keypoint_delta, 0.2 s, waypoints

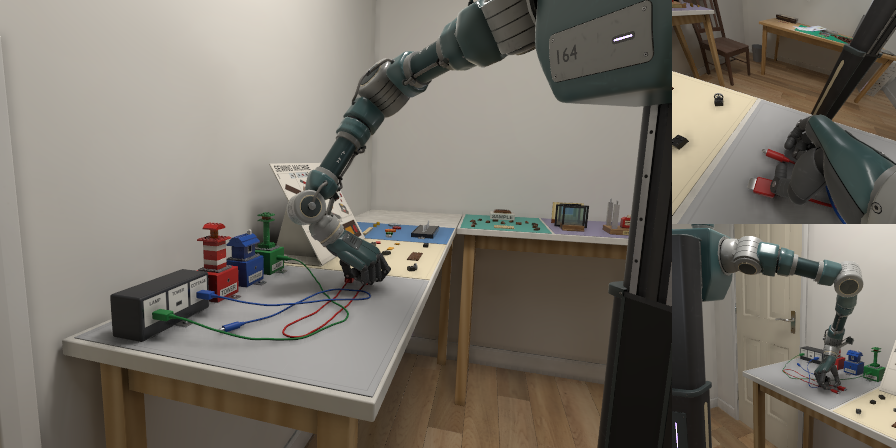R 72 273 936, 16 91 39, 93 0 -38, 13, tips 17 28 107, 17 67 107, 6 44 74, -10 40 66, -21 39 60. Base. Camera 281, 0 15 99, 100 -1 0

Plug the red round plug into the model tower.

R506514506502499500494500503t500504500i500496500m500500500r500500500l500500500 B500500500
